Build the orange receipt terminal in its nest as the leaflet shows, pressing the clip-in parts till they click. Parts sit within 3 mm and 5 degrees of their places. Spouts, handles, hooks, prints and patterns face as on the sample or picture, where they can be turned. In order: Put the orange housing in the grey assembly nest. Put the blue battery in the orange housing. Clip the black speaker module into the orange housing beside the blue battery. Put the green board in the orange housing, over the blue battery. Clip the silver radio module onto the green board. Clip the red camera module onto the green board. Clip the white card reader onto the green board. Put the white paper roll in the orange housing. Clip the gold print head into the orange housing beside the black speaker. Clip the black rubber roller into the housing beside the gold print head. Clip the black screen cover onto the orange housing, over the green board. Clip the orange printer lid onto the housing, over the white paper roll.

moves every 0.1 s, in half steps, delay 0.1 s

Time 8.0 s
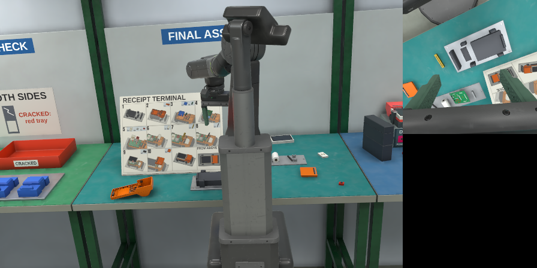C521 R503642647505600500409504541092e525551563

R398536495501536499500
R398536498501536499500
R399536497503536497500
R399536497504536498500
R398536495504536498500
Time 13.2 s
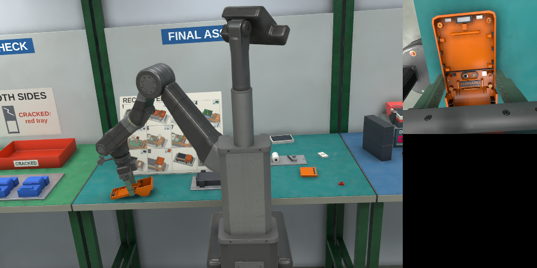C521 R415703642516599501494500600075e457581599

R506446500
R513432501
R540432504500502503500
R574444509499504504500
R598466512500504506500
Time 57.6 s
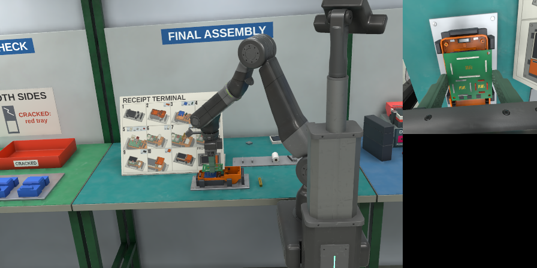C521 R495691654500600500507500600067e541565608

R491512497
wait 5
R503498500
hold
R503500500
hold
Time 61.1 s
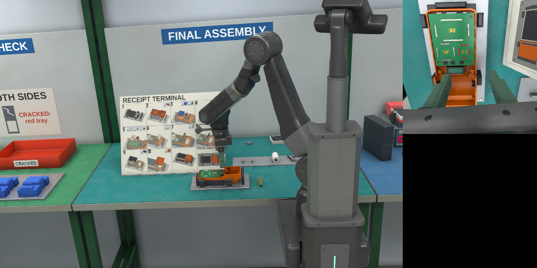C521 R509689661500600500499500600047e547563610

R598504553500486500500
R596504559501486499500
R592504566501484499500
R585504571500484500500
R579504576500486500500
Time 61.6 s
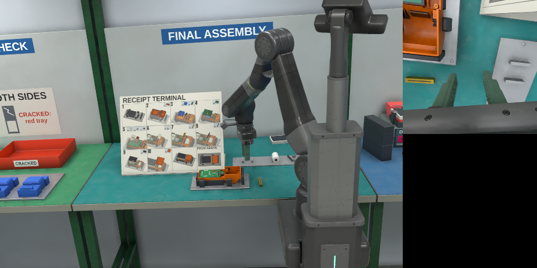C521 R535690676500600500485500599039e557563619

R575506581501486499500
R567504587501484499500
R557504594501484499500
R540504600500484500500
R524506604500484500500
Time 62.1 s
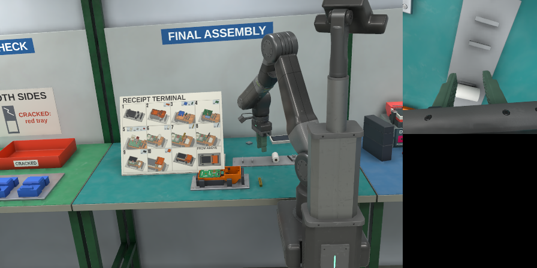C521 R553692699500600500471501596039e563568634

R505504606501484499500
R488504607503484500500
R476502606503486500500
R467504603500486500500
R463504599500486500500
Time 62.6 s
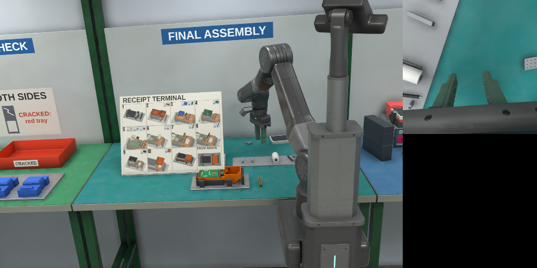C521 R554693728500600500457500590039e562582652

R462508593501486501500
R468516579503488500500
R477526560503490500500
R487530534
R496528516
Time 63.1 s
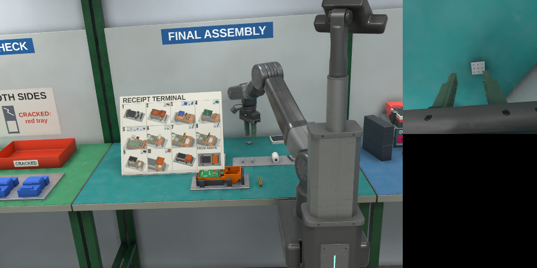C521 R545697751501600500447501585039e556602667

R500516503
hold
hold
hold
hold
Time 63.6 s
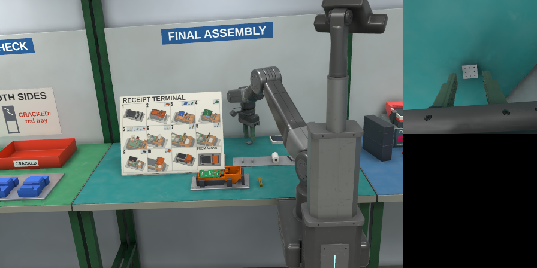C521 R544701753500600500447500585039e555606669

hold
R501496496
hold
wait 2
R501510499
R501520499
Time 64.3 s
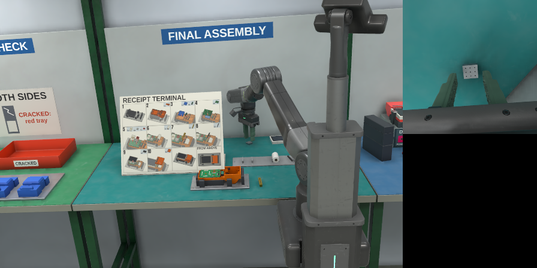C521 R544701753500600500447500585039e555605668

R501524499499500501500
R501518499
R501510499
R501502499
hold
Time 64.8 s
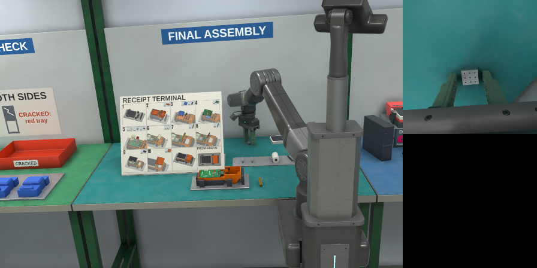C521 R544706753500600500447500585039e555608670

R501498499500500500461
hold
hold
hold
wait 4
R501484499
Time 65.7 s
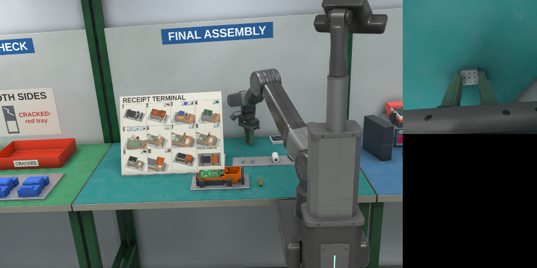C521 R544706753500600499447500585024e555608670

R503468497
R503442491500498500500
R505426477500494500500
R507434446500488500500
R511456412500482500500
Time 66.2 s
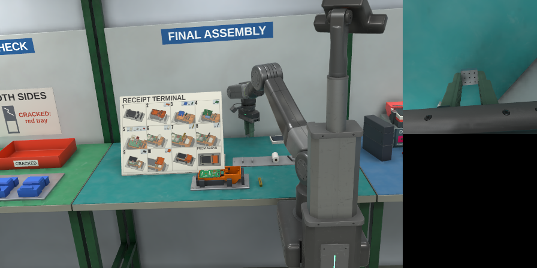C521 R544694750500600500444500583024e556602666

R512478393500476500500
R509490388500474500500
R500496388499474499500
R489496389499476499500
R479496390499476501500
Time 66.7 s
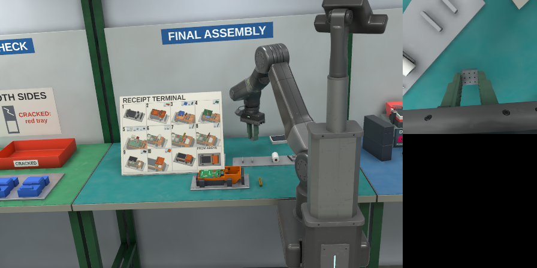C521 R545690722500600500427500569024e558580648

R469496392499474501500
R461494395500474500500
R455494398499474499500
R451496400497474500500
R447496401499476501500
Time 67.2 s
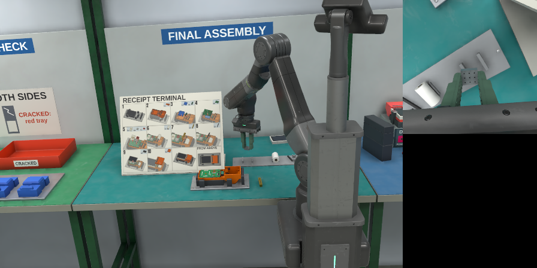C521 R535689694501600500413501549024e556568630

R443496403499476501500
R441496404500476500500
R437496409500476500500
R435496412499474501500
R428496416499474501500
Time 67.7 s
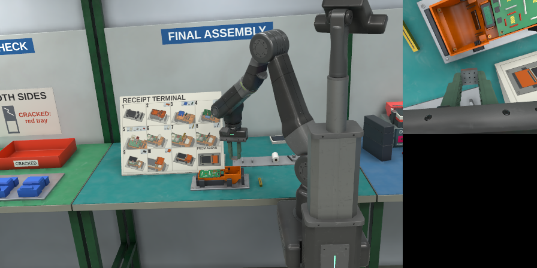C521 R519688669501600500404501528024e552563615

R424498424499476501500
R423502436499478501500
R429508453499480501500
R451516471499486501500
R475520485
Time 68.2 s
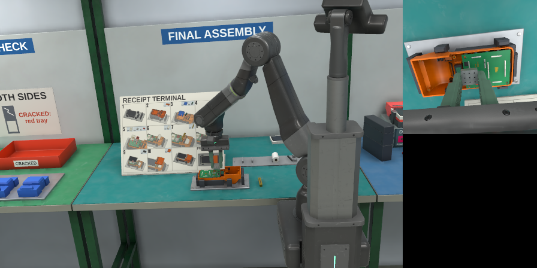C521 R500689652500600500400501508024e544563606

R493512496
R500502500500500500500
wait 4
R503500500
hold
hold
hold
R500508500
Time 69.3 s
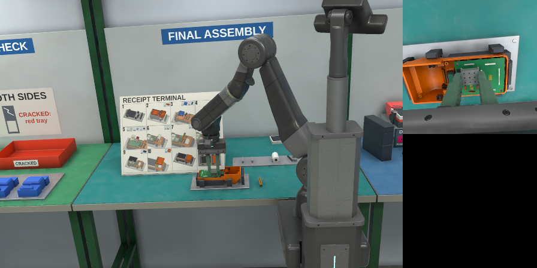C521 R498692651500600499400500506024e541565607

R500516500
R500522500
R503524500501498501500
R504524498
R504530498500500500500
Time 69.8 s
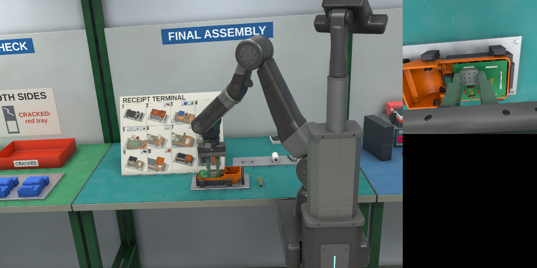C521 R497695651499600500400499506024e539566608

R504532498
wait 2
R504530498499500499510
R504530498499500499503
R504526498
R504520498
R504514498
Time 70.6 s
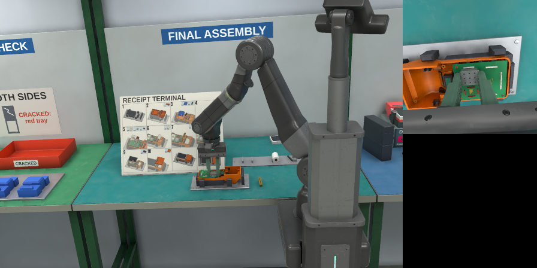C521 R497695651499600500400499506024e538566608

R504506498
R504502498
hold
hold
R504488498
R510476498
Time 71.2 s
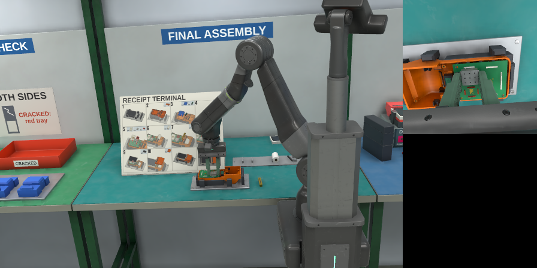C521 R497695651500600500400500506026e539566608

R535468494500504500500
R568472489500506500507
R596484485500508500500
R608498483500508500500
R613504482500510500500
